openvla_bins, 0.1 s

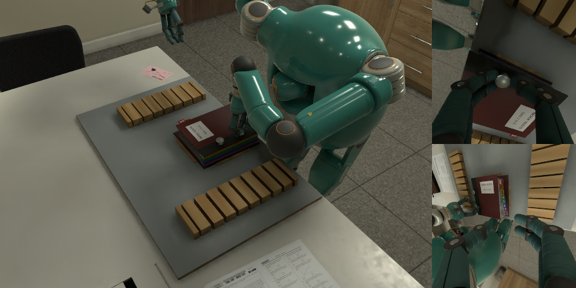R -132 -361 1373, 29 92 27, -47 -11 88, 35, tips 0 -27 145, 12 25 146, -12 26 146. L 79 -47 1317, 0 74 68, -57 56 -61, 20, tips 0 18 146, 12 -18 147, -12 -19 147. Base. Camera 947, 0 -74 -67

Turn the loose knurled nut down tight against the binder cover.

128 128 128 128 128 128 73 128 128 128 128 128 128 128 128 128 128 128 128 128 128 128 3 128 120 123 128 135 125 128 135 125 128 128 128
